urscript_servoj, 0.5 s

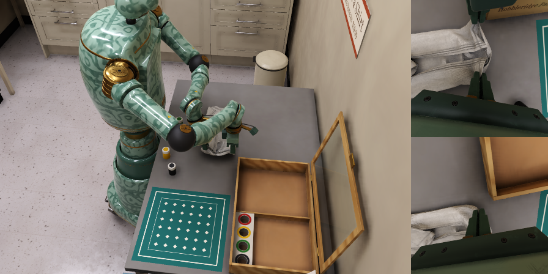R joints 80 39 -96 97 100 -91 -92, 476 -193 71, 3 -3 -100, 1 -100 3, 3. L joints 58 -13 -88 83 69 -108 104, 359 -176 62, 28 -14 -95, -39 -92 1, 4. Torso joints 351. Base. Camera 497 -1266 1261, -9 69 -72, 99 11 -1
servoj([1.4039, 0.6804, -1.6800, 1.6967, 1.7464, -1.5875, -1.6135]) # right
rq_move(249) # right
servoj([1.0172, -0.2304, -1.5315, 1.4498, 1.2062, -1.8767, 1.8212]) # left
rq_move(246) # left
set_torso([0.351])
set_base([0.000, 0.000, 0.0000])

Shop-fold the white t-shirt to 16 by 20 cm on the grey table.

servoj([1.5340, 0.5282, -1.7058, 1.7427, 1.8296, -1.7240, -1.3574]) # right
rq_move(252) # right
servoj([1.0598, -0.0487, -1.4572, 1.7878, 1.3451, -2.0793, 2.0855]) # left
rq_move(253) # left
set_base([0.000, 0.000, -0.0002])
